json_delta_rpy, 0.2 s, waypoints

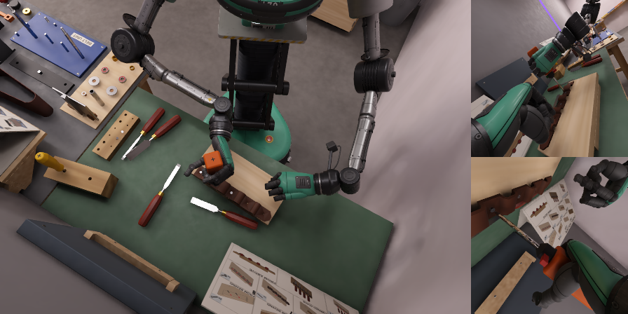R 551 -146 1005, 78 -62 -4, 61 78 -10, 19, tips 19 -6 122, 18 30 91, 5 27 86, -9 27 87, -26 47 108. L 520 47 929, 3 -50 -87, -6 86 -50, 0, tips 21 -44 81, 18 -48 124, 6 -44 74, -10 -40 66, -22 -39 60. Base. Camera 718 -75 1732, -33 2 -94, -6 100 4

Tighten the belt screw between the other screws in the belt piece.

{"right": {"position": {"x": 0.3, "y": 0.0, "z": -0.5}, "rotation": {"roll": 0.2, "pitch": 0.2, "yaw": 0.0}, "grip": 0.02, "thumb": {"thumb_x": -5.7, "thumb_y": 9.5, "thumb_z": 1.7}, "index": {"index_x": -1.2, "index_y": -5.0, "index_z": -7.3}, "middle": {"middle_x": -0.2, "middle_y": -3.3, "middle_z": -11.1}, "ring": {"ring_x": 0.6, "ring_y": -3.5, "ring_z": -9.2}, "little": {"little_x": 3.4, "little_y": -3.2, "little_z": -1.4}}, "left": {"position": {"x": -0.3, "y": 0.0, "z": 0.2}, "thumb": {"thumb_x": 0.0, "thumb_y": -0.1, "thumb_z": 0.1}, "index": {"index_x": -0.8, "index_y": -0.4, "index_z": -0.2}, "middle": {"middle_x": 0.0, "middle_y": 0.0, "middle_z": 0.1}, "ring": {"ring_x": 0.2, "ring_y": 0.3, "ring_z": 0.3}, "little": {"little_x": 0.2, "little_y": -0.2, "little_z": 0.4}}, "base": {"forward": 0.1, "left": 0.0, "turn_left": 0.0}}
